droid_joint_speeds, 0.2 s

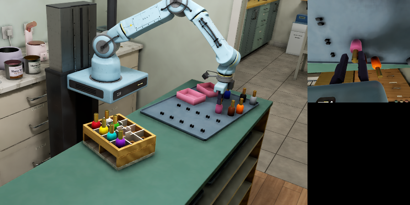R joints -22 51 -25 83 9 60 -34, 652 80 949, 0 0 -100, -13 99 0, 26. Torso joints 580. Base. Camera 1105 -1252 1524, -47 78 -41, 84 54 7

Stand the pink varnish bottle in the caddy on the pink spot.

[0.00, 0.00, 0.00, 0.00, 0.00, 0.00, 0.00, 1.00, 0.000, 0.000, 0.000, 0.00]
